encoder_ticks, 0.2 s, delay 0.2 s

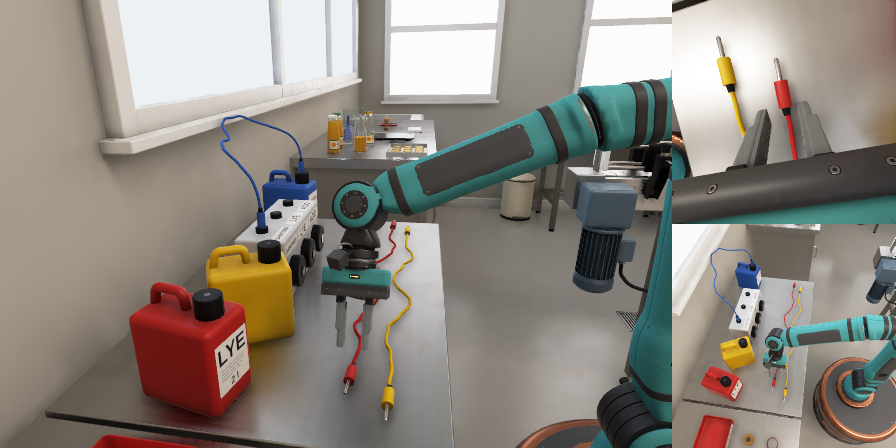R joints -24 -3 116 27 68 83, 515 310 58, -15 39 -91, 93 36 -1, 30. Camera 180 866 497, 52 -79 -34, -84 -54 -2
1769,2013,3370,2355,2819,2994,30

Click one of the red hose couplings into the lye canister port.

1766,2014,3376,2363,2810,2991,30
